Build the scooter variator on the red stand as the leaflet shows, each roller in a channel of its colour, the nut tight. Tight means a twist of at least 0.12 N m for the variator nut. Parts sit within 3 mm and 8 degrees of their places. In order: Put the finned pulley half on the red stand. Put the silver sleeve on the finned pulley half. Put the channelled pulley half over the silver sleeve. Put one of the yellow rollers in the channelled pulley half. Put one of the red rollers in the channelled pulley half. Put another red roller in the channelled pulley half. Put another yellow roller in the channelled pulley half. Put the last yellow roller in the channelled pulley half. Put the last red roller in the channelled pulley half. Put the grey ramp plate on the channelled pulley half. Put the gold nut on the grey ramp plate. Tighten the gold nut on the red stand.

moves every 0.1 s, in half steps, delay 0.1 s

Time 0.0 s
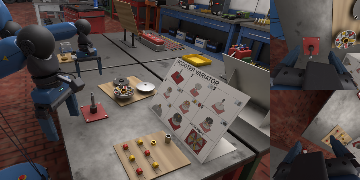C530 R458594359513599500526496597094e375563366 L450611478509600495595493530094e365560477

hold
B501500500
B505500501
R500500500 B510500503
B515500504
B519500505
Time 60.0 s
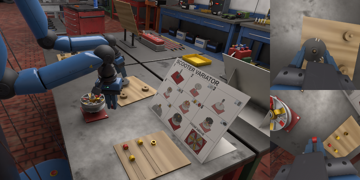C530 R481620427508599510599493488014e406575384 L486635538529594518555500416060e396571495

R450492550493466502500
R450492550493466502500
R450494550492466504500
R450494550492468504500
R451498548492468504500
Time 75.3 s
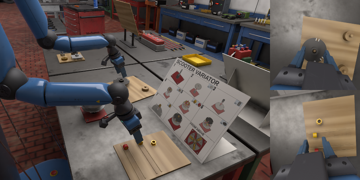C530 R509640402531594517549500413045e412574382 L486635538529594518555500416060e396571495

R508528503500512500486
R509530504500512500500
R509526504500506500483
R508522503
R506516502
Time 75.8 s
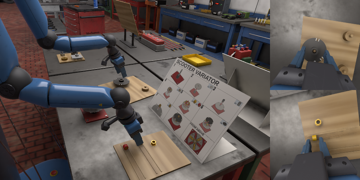C530 R511647402531594515543500410028e416573383 L486635538529594518555500416060e396571495

R503508502
hold
R500500500
R500500500500500500482
hold
R498502499
hold
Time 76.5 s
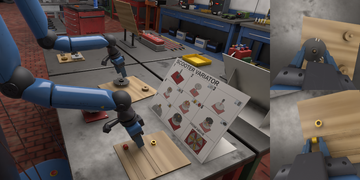C530 R512649403532594515543500410028e417573383 L486635538529594518555500416060e396571495

hold
hold
hold
R500498500500500500496
R500498500500500500505
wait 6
R499478502
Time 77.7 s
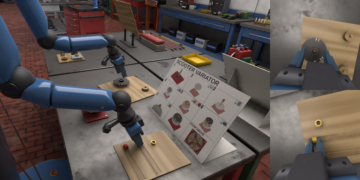C530 R512649403532594515543500410014e417573383 L486635538529594518555500416060e396571495

R494456505499498502500
R477438517496492505500
R459428531494486508500
R447426540493482510500
R442430546493480510500
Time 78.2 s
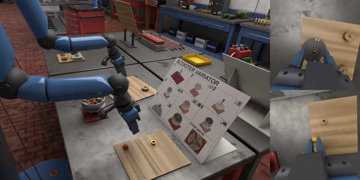C530 R504632409526596514551498414014e411574383 L486635538529594518555500416060e396571495

R433442552492480511500
R426456557492480511500
R421472561492480511500
R418482566492480511500
R416488567492480511500
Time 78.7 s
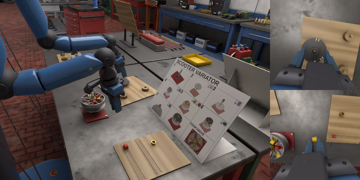C530 R483621425515599509567497425014e405575383 L486635538529594518555500416060e396571495

R418490566494480511500
R418490566494480511500
R416490564492480511500
R416490564492480511500
R423494562494482511500
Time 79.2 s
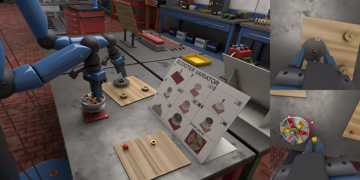C530 R461618443505600503580498440014e403575385 L486635538529594518555500416060e396571495

R440512550496486509500
R457532533498490506500
R478540516
R494536505499500502500
R500522500
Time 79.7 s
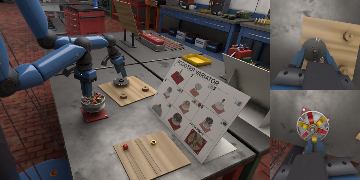C530 R451625451500600500584500445014e404575386 L486635538529594518555500416060e396571495

R500506500
hold
hold
hold
R498510499500498500500
R498520496
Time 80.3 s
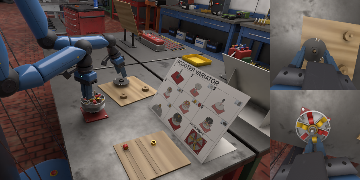C530 R451627451500600500584500446014e404575386 L486635538529594518555499416060e396571495

R500520497501498498500
R500516500
R499514502
R500512500500500500510
R500508500500500500504
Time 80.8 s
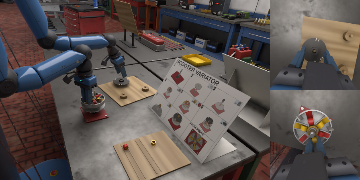C530 R451632450500600500585500447014e403575386 L486635538529594518555500416060e396571495

hold
hold
hold
hold
hold
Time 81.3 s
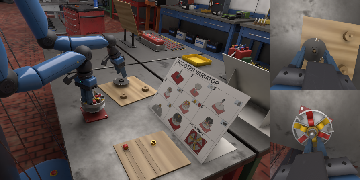C530 R451632450500600500585500447018e403575386 L486635538529594518555500416060e396571495

hold
hold
R498496499
R498482499
R500466500
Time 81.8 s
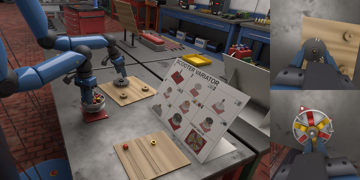C530 R451631450500600500585500447018e403575385 L486635538529594518555500416060e396571495

R500450500
R505444494500502500504
R525460467502510497500
R548482436508518493509
R564504416510524490500
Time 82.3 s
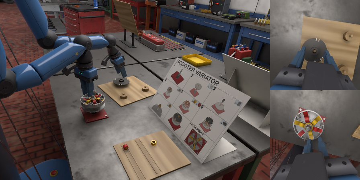C530 R456620443503600503580499441027e401575383 L486635538529594518555499416060e396571495

R570518408510526487505
R571524406511528486500
R570524408511528486505
R570524408508528486500
R571524406508528486504
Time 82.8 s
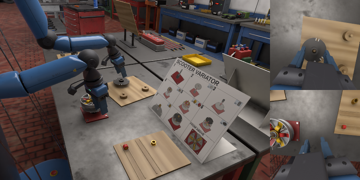C530 R476625417517598511562499422037e393575378 L486635538529594518555499416060e396571495

R573524404510528487500
R570526408510526487503
R560538425507522488500
R546550447504516491500
R526548472
